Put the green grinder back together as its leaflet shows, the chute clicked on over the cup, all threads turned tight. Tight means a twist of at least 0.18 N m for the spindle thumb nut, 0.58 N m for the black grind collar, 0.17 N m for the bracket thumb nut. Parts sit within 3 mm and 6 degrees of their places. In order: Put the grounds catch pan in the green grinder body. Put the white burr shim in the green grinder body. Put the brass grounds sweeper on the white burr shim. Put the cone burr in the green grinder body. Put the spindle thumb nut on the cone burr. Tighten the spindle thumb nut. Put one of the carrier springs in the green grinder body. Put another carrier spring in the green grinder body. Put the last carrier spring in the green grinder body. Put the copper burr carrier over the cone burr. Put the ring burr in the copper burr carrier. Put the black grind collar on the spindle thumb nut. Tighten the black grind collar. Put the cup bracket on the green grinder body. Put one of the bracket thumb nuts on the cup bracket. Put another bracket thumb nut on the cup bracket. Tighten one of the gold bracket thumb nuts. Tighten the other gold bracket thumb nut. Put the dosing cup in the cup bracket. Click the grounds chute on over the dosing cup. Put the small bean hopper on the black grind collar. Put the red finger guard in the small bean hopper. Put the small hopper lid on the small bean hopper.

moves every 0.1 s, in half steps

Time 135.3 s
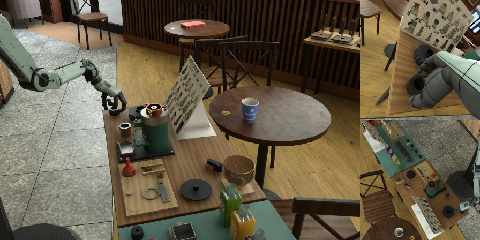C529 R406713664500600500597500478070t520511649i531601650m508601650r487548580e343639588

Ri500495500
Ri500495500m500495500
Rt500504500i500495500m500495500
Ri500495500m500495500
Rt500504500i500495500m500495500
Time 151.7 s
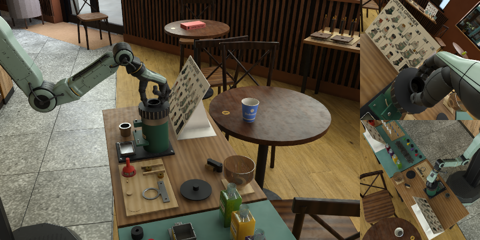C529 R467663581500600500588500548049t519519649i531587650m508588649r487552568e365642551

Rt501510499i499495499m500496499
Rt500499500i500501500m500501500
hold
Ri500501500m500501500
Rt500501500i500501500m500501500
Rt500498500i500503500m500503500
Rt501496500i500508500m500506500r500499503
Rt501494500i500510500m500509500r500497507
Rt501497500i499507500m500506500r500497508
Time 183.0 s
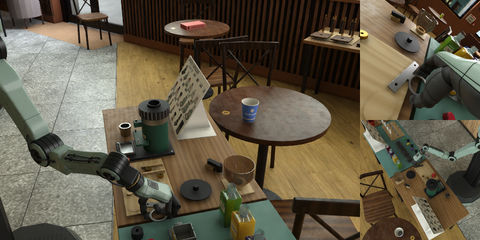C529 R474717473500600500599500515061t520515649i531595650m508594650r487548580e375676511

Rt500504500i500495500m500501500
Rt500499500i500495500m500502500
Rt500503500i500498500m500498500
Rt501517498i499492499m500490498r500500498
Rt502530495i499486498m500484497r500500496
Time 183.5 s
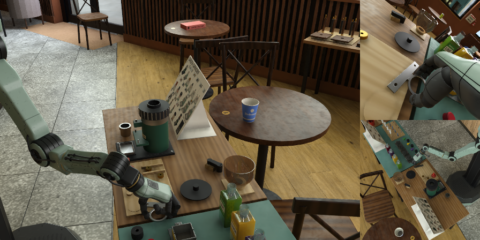C529 R474717473500600500599500515056t520517649i531593650m508592650r487548579e375676511

Rt503536492i499483496m500484495
Rr500500496
Rt502536492i498481496m499482495r500500497
R500502500r500500497
Rr500501497
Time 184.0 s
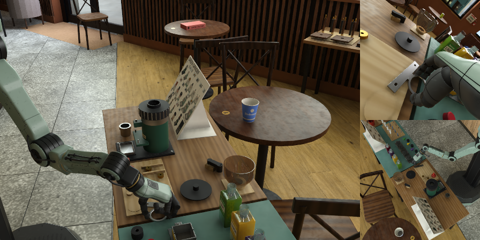C529 R474717473500600500599500515054t519518649i532592650m507591649r487548573e375676511

R500500500
R500492500t503536492r500501497e499492502
R500480500e500478500
R500464500r500501497e500466500
R500454500e500460500
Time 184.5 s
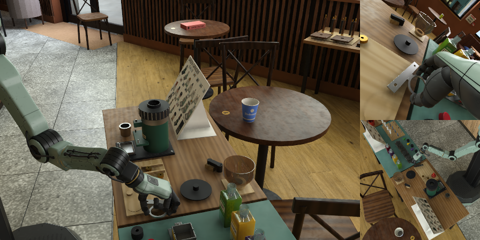C529 R474712473500600500599500515054t519518649i532591650m507591649r486550569e375672511

R500444500e503456499
R500446500r500502499e503456499
R500454500e501458498
R500462500e500460500
R500462500e500460500
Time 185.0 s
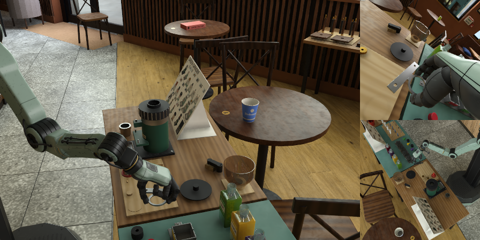C529 R474699473500600500599500515054t519518649i532591650m507591649r486552567e375660511

R500460500e500460500
R500458500e500460500
R500458500e500460500
R500460500e500460500
R500462500e500460500
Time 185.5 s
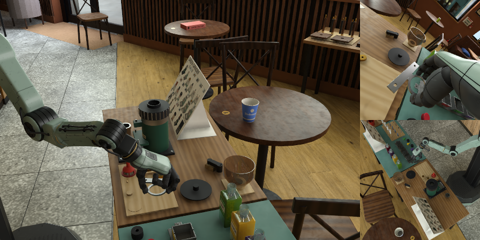C529 R474688473500600500599500515054t519518649i532591650m507591649r486552567e375649511

R499460502e500460500
R499458502e500460500
R500460500e500460500
R500468500e500460500
R500478500e497468501
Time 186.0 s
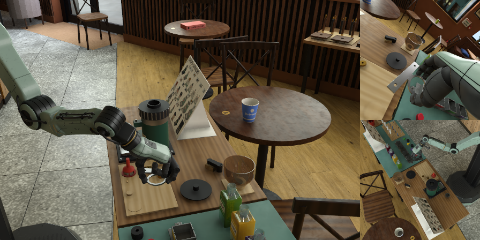C529 R474678473500600500599500515054t519518649i532591650m507591649r486552567e375638511

Re499484502
hold
hold
R500496500
hold
R496496502
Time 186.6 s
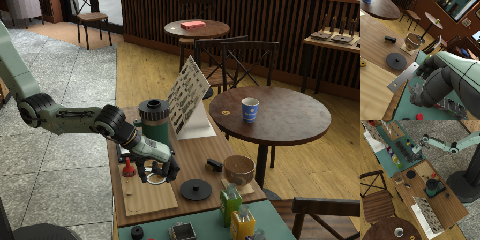C529 R474678473500600500599500515054t519518649i532591650m507591649r486552567e375636511

R490498517500506500500
R480502539500514500500
R467506566501524498500
R455512587501532498500
R446516603501538498500
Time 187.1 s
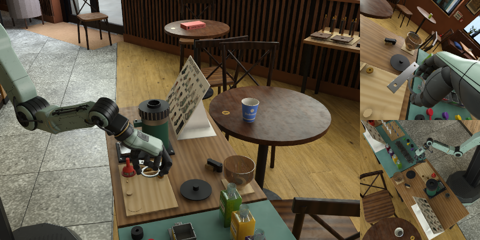C529 R468679486501600500600499497054t519518649i532591650m507591649r486552567e364646523

R443516611501540498500
R441518614503542499500
R441520614503542499500
R444518609503540499500i496481497m501483496
R446516605503538499500
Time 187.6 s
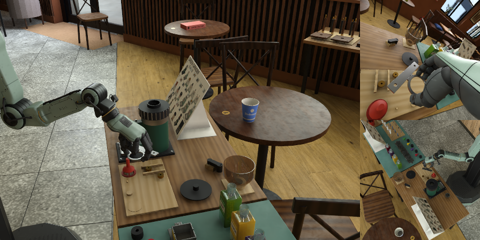C529 R452684517504600500591497459054t519518649i531591650m507591649r486552567e340655542

R449516600502536501500
R452516595502534501500
R454516591504534500500
R455516590504534500500
R454516591504532500500
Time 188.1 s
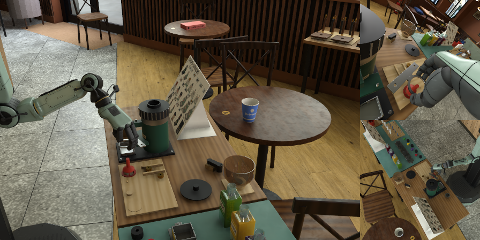C529 R438688543506600500572496430054t519518649i530591650m507591650r486552567e329656546

R453516593504532500500
R452518595503534502500
R466518591503532502500
R502518582503526502500
R528520564505518503500
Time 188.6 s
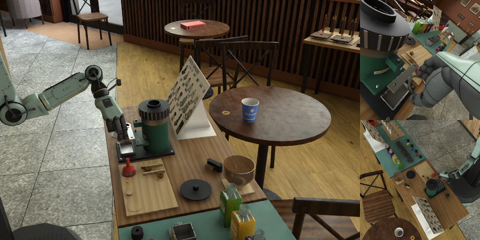C529 R430693567508600500548496412054t519518649i530591650m507591650r486552567e334656550

R532518537
R523514513
R508506502502500501500
hold
hold
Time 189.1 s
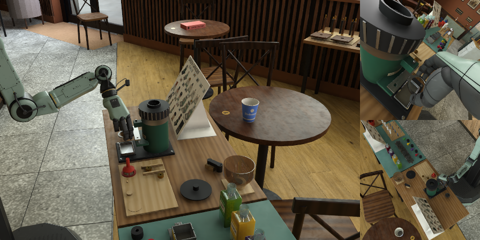C529 R434696572506600501544498410054t519518649i530591650m507591650r486552567e340655554

hold
R503506499501498498500
R504510498502496497500
R501514498502496497500
R500516500
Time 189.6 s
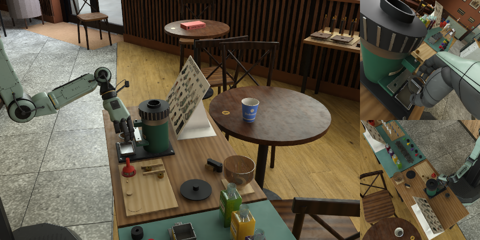C529 R435698572508600503546499411054t519518649i530591650m507591650r486552567e339655553

R498518499
R500516500
hold
R500502500
hold
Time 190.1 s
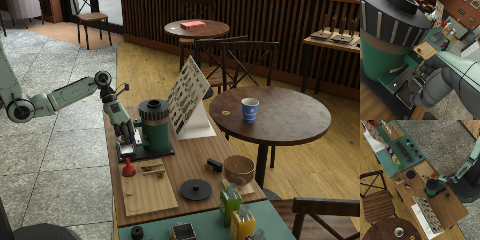C529 R435702572508600503547499411054t519518649i530592650m507591650r486552567e338655553

hold
Rt501528495i498486498m501487497
Rt500509499i499495499m501495499
Rt500499500i500501500m500501500
hold
Ri500501500m500501500
Rt501500500i500501500m500501500
Rt500498500i500503500m500503500
Rt500495500i500507500m500507500r500498503
Rt500492500i500509500m500510500r500497507
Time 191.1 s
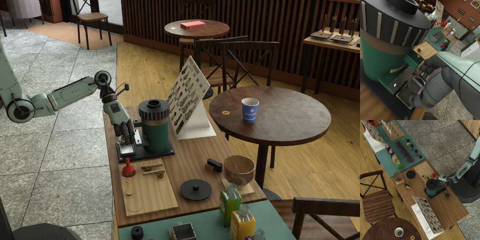C529 R435701572508600503547499411064t519513649i530596650m507596650r486552568e338655553

Rt500495500m501507500r500497508
Rt500498500r500498508
Rt500501500
Rr500500504
hold
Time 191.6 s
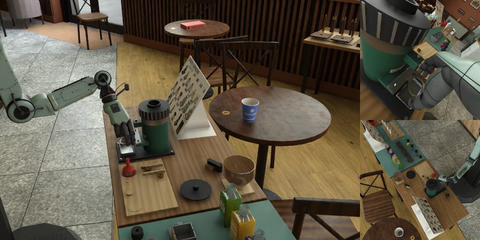C529 R435701572508600503547499411074t519509649i530603650m508602650r487548579e338655553

hold
hold
R500496500
R500482500
R500468500
R500466500
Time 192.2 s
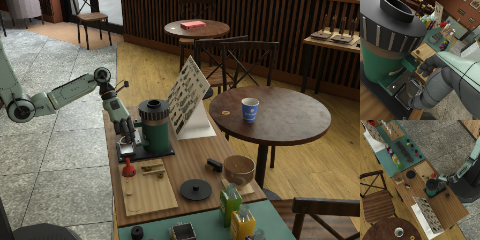C529 R435697572509600503547499412074t519509649i530603650m508602650r487548580e339655553

R500472500
R500484500
R500496500
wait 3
Rt500498500i499503500m499494498
Rt500491501i496511501m498477488
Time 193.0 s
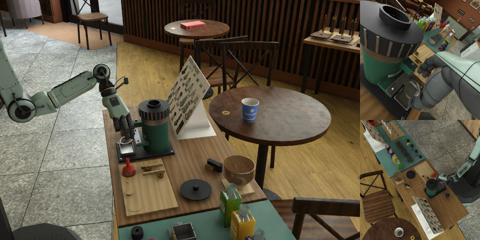C529 R435694572508600503547499411074t519509649i530604650m508602650r487548580e339655553

Rt500483500i493516500m499455464
Rt500482499i491514499m500458447
Rt500487498i493511497m502475454
hold
Rm500499491
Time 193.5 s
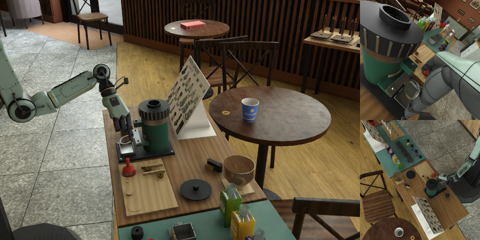C529 R435694572508600503546499411080t519488648i520623649m508553592r487548580e339655553

Rm500500497
R501498498497498501500t500501500i499498500
R509494489493488500500t500505501i499494501
R516490479489476498500t500508501i499492500
R525488468484462500500t500510500i500493499
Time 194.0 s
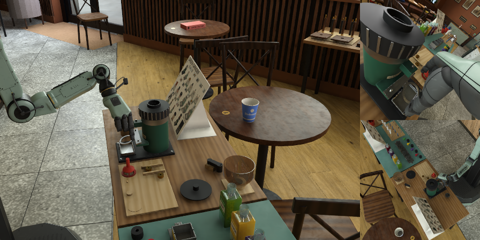C529 R437693570508600499555495416072t519492649i519614651m508553589r487549580e338655552

R533486459478452501500t500511500
R536488454476448502500t500511500i500494499
R536494454476446502500t500511500i500493500
R536500454475446504500t500511500i500490500
R535506455475446507500t500511500i500489500
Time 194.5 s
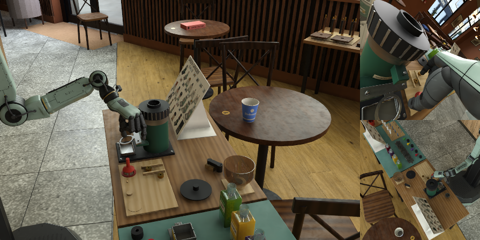C529 R446691557509598481588483455050t519509649i519603650m508553589r487549580e334656548

R535516455474448508500t500511500i500489500
R538522455475448511500t500510500i500489500
R538530455476450514500t500509500i500489500
R535534455476452514500t500509500i500495500
R532536456475452516500t500502500i500495500
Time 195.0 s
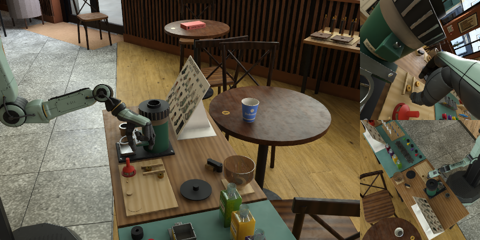C529 R456697544510592463600491505027t519524649i519588650m508552589r487549580e336656546

R532536461478456515500t500502500
R522534473487470511500i500497500
R510530487494486506500t501511498i502488498m500500498r500500498
R502518497497496501500t500501500i500499500m500500501r500499500
Rt500506499i500494499m501500500r500500499
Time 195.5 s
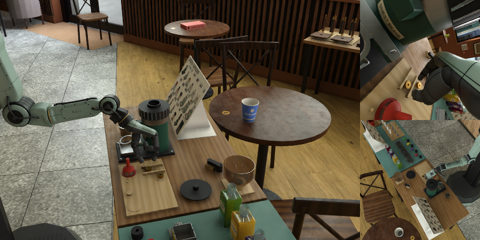C529 R461705537512588454596502528016t520531648i521580649m508552588r487548579e341655546

R499502502t500496501i499505501m500500501r500500501
hold
R500502500t500497501
R499514497
R499528497
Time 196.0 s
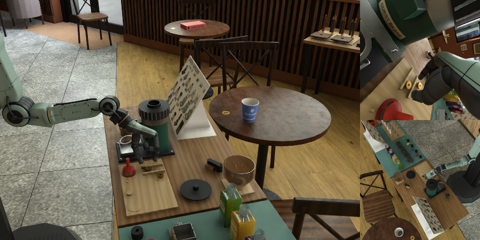C529 R461707537512588454596502528022t520527649i520584650m508552589r487548579e341655546

R501536498
R501538498
R500530500
R500518500
R500508500
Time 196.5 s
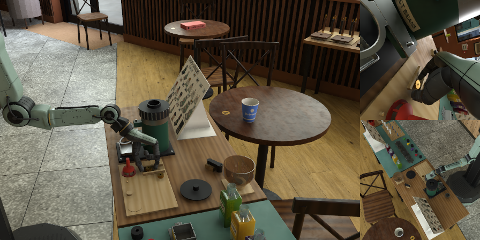C529 R461715537512588454596502528022t520527649i520584650m508552589r487548580e341655546

hold
hold
Rt500505500i500497500
Rt500507500i500495500
hold
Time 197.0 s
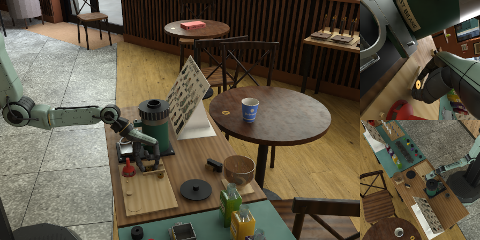C529 R461715537512588455596501528016t520532649i520582650m508552589r487548580e341655546

R498502499t500506500i501495500
Rt500505500i501494500
Ri501494500
Rt500505500i501493500
Rt500505500i501493500
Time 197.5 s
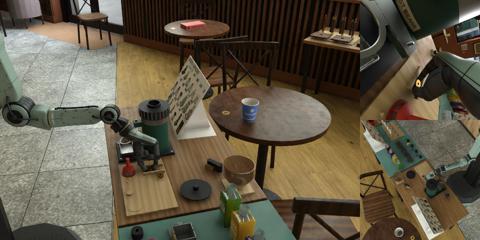C529 R461715537512588455596501528008t520538649i520578651m508552589r487548580e341655546

Rt500504499i501494499
Rt501510496i502488496m500500498r500500497
Rt501516494i503482493m500500496r500500496
Rt501518494i503481493
R498498499m500500496r500500497
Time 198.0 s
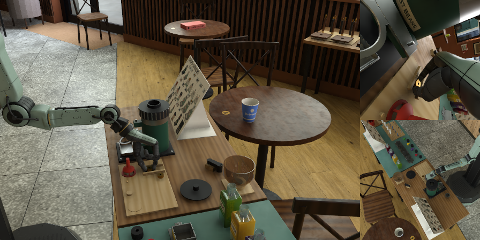C529 R461715537512588455596501528006t520539648i521576650m508553586r487548576e341655546

R498488499m500500496r500500497
R495470504502498501500t501515496i502484496m500500496r500500497
R485454510502494501500t501510497i502490497m500500496r500501497
R466442522502486501500t501509498i501491498m500500496r500501497
R444434537503476502500t501511497i502489497r500501497
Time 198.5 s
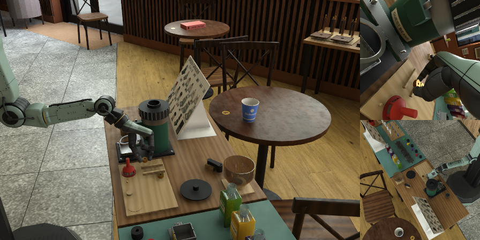C529 R456704540515589457593501536006t520539649i521576650m508553579r487549571e336655545

R427432546505468503500t501512496i502487496m500500497r500501497
R424430553505466503500t501514496i502485496m500501497
R427434562503462502500t501516495i502483495r500501498
R436442576502458501500t502518495i503482494r500502498
R447452587502454501500
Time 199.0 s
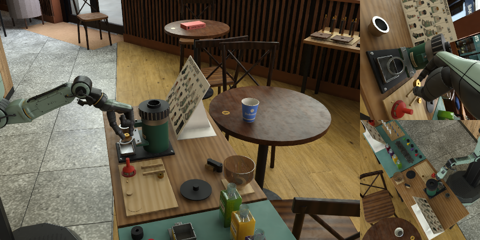C529 R437686559529590467574501567006t520539648i521576650m508554576r486551567e320656544

R464466599500452500500
R483486606498452499500
R503504608498452499500
R523524589498458499500
R543544554499472497500
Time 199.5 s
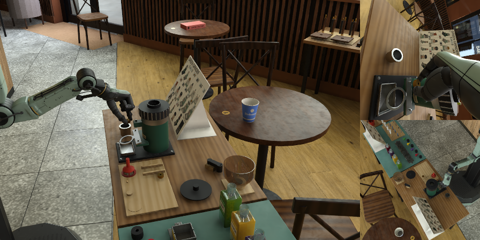C529 R437687585542588479541502591006t520539649i521575650m508554576r486552567e324656545

R544550523501486498500
R529538505
R514522499
R505510499
Rt502513496i502487496
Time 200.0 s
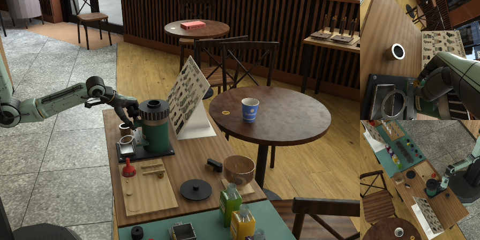C529 R443694586543588481538502593006t520539649i521575650m508554576r486552567e329656546

Rt501508498i500492498
hold
R500502500501500498500i501492498
R501508498502498497500t501508498
R501514498502498497500
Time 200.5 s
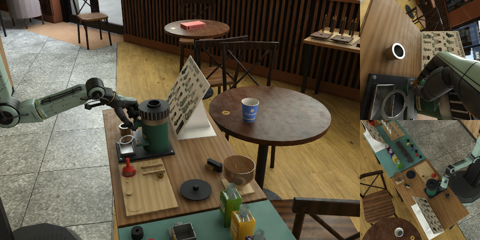C529 R443695586544588482537500593007t520539649i521576650m508554576r486552567e329656546

R500516500
R502514501501508498500
R501508503500526500500
R501502503500542500500t500509497i501491497
R502502504500546500500t501511497i501489497
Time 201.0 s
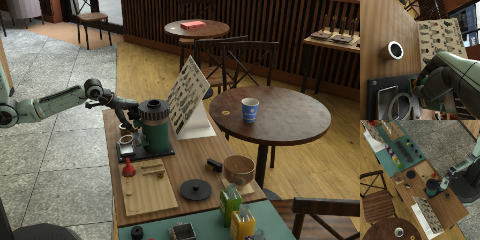C529 R443698586539588473557500582007t520539648i521576650m508554576r486552567e327656545

R502500504500536500500t502513496i502487496
R503500502501518498500t502514496i502485496
R502500501t502516495i502484495
Rt502519494i503483495
Rt502516495i502485495
Rt501509498i501492498
Rt500501500i500499500
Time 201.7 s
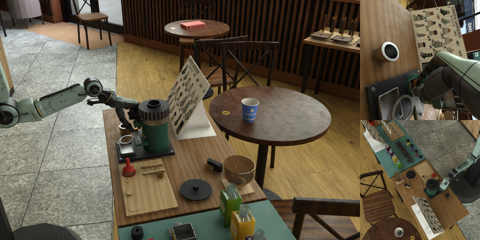C529 R443697586536588469567499575008t520537649i521576650m508554576r486552567e327656546

Rt500499500i500501500
Ri500501500
Rt500499500i500501500
Ri500501500
Rt500496500i499505500
Rt500494500m500499506r500498505
Rm500499505r500496508
Rm500499506r500497509
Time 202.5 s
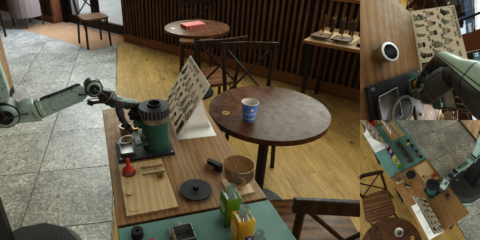C529 R443697586536588469567499575017t520531649i520582650m508553580r487550571e327656546

Rt500499500r500499507
Rm500498505r500500505
Rm500498505
Rm500499504
Rm500500503r500500501
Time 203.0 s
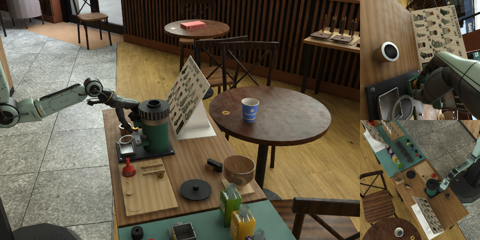C529 R443697586536588469567499575017t520530649i520582650m508550587r487548579e327656546

Rm500501502
R497490501
R490474501m500501501
R472464489501502503500m499501501
R447466463508504507500
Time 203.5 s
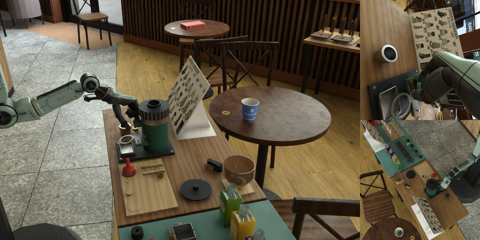C529 R439692585535589470567499574018t520530649i520582650m508551589r487548580e325656545

R443474439514506508500m500501501
R461486423516508509500m500501501
R480494415516508512500
R493496415515508513500
R501496418515510513500
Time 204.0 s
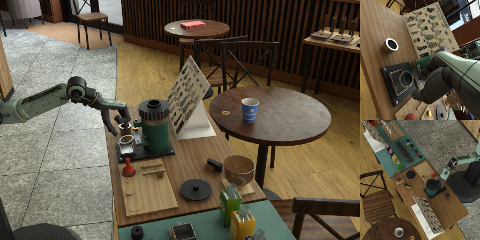C529 R431689564525595482572494569018t520530649i520582650m508552590r487548580e314656544

R506496418515510513500
R512496415517510514500
R529494409521512516500
R548492405521514519500
R567494412520514521500
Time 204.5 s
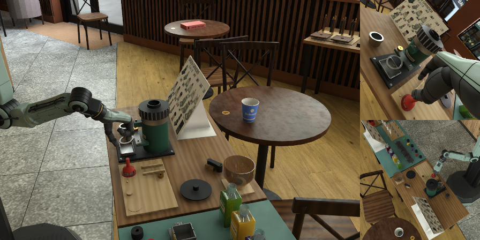C529 R438687541509600500580492559018t520530649i520582650m508552590r487548580e329656544

R581494424519514520500
R588492435517512519500
R593492450516510516500
R595496460514510515500
R583508467511510513500
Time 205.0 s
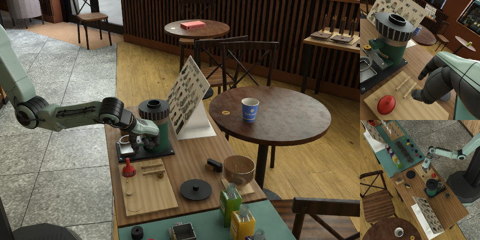C529 R462686526493598517586498550018t520530649i520582650m508552590r487548580e361648530

R571522474508508509500
R565530480509506508500
R554546482506506506500
R537568487502504504500
R522574494502504501500
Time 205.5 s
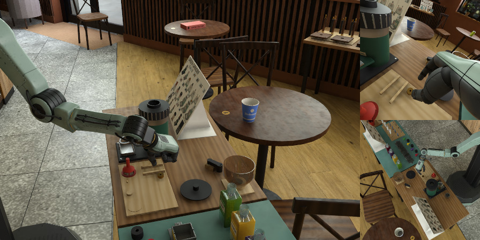C529 R476699522485596524589502546018t520530649i520582650m508552590r487548580e379638522

R510554499
R500532500
R497514501
hold
R499502502
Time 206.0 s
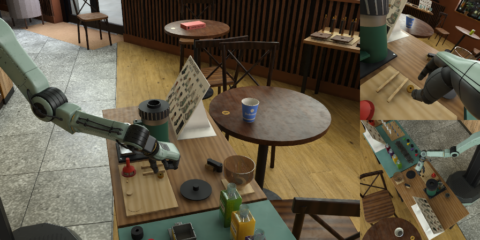C529 R476705522487596524589501545018t520530649i520582650m508552590r487548580e381636522

hold
hold
R495514509t500499500i500501500
R489530515499498502500t500497500i500503500
R489540515
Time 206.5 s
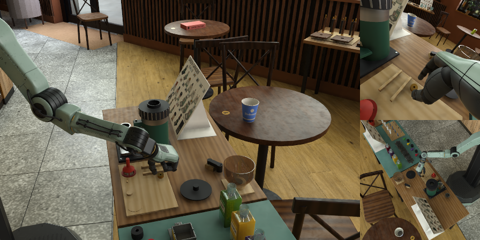C529 R475709524486596524589502546021t520528649i520584650m508552590r487548580e380637523

R495540509
R498532503
R500518500
R500508500
hold
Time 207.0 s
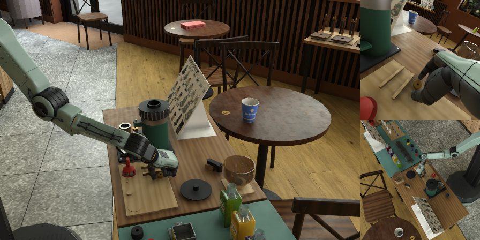C529 R474715524486596524589502546022t520527649i520585650m508552590r487548580e381636523

hold
Rt500505500i500496500
Rt500506500i500494500
Ri500494500
Rt500506500i500499500
Rt500505500i500499499
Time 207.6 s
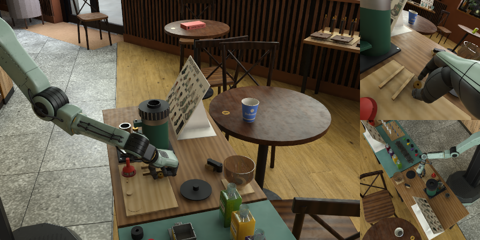C529 R475715525486596524589502546015t520533649i520583651m508552590r487548580e381636523

Rt500505500
Rt500505500
Rt499506500
Rt499506499i500499500
Rt499507499
